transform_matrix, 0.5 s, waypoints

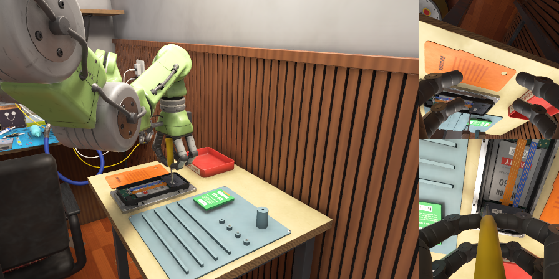R 514 122 891, 0 0 -100, -9 100 0, 11, tips 19 -14 130, 18 13 130, -18 5 129, -18 -5 130. L 505 324 896, 9 -41 -91, 98 22 0, 60, tips 18 38 139, 18 -38 139, -18 -38 138, -18 38 138. Base. Camera 116 -478 1218, 61 72 -34, 76 -65 0
right matrix: -0.996 -0.089 0.003 0.514 -0.089 0.996 -0.002 0.122 -0.003 -0.002 -1.000 0.891; gripper: 0.011; thumb: 0.019 -0.014 0.130; index: 0.018 0.013 0.130; middle: -0.018 0.005 0.129; ring: -0.018 -0.005 0.130
left matrix: -0.194 0.977 0.092 0.505 0.885 0.215 -0.413 0.324 -0.423 0.002 -0.906 0.896; gripper: 0.060; thumb: 0.018 0.038 0.139; index: 0.018 -0.038 0.139; middle: -0.018 -0.038 0.138; ring: -0.018 0.038 0.138
base: 0.000 0.000 0.000

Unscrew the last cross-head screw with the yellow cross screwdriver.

right matrix: -0.482 0.876 0.003 0.507 0.876 0.482 -0.002 0.107 -0.003 0.001 -1.000 0.890; gripper: 0.000; thumb: 0.018 -0.005 0.125; index: 0.018 0.001 0.124; middle: -0.018 -0.005 0.123; ring: -0.018 0.006 0.123
left matrix: -0.195 0.977 0.092 0.505 0.885 0.215 -0.413 0.324 -0.423 0.001 -0.906 0.896; middle: -0.018 -0.038 0.139; ring: -0.018 0.038 0.139
